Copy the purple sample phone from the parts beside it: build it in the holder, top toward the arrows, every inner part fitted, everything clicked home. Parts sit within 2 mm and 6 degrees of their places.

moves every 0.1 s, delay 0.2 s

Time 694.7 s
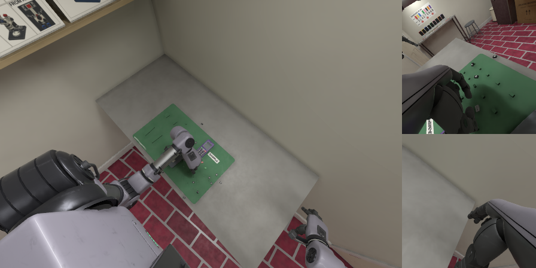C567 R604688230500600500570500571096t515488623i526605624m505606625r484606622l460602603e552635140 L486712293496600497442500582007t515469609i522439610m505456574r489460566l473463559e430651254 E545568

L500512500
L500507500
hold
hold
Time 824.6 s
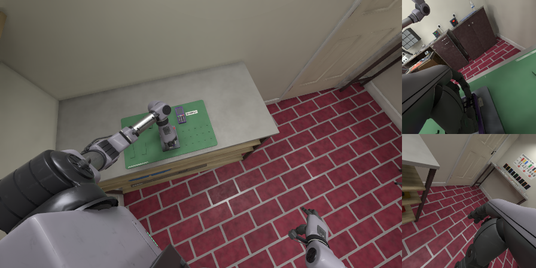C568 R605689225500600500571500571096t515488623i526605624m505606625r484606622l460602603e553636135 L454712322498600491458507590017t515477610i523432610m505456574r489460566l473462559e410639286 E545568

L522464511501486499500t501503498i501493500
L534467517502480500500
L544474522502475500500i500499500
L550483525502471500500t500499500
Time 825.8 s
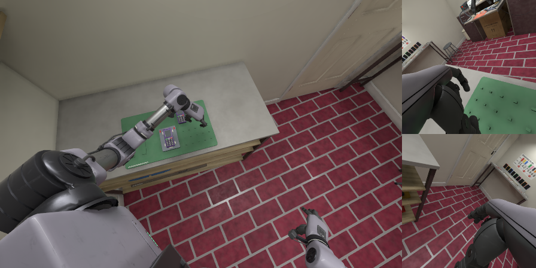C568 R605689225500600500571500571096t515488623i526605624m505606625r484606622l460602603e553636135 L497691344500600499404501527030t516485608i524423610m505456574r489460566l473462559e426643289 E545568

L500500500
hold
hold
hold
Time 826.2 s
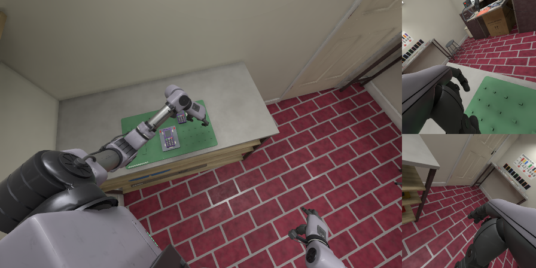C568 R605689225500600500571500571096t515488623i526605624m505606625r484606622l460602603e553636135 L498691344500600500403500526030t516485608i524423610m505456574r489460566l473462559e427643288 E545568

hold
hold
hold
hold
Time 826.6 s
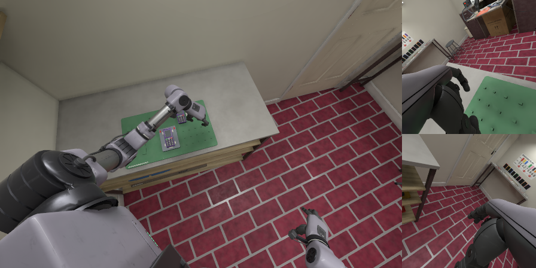C568 R605689225500600500571500571096t515488623i526605624m505606625r484606622l460602603e553636135 L497691344500600500403500526030t516485608i524423610m505456574r489460566l473462559e427643288 E545568

hold
hold
hold
hold
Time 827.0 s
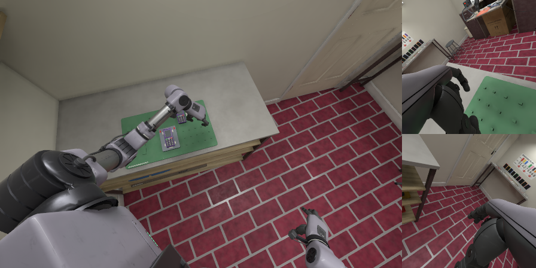C568 R605689225500600500571500571096t515488623i526605624m505606625r484606622l460602603e553636135 L497691344500600500403500526030t516485609i524423610m505456574r489460566l473462559e427643288 E545568

done
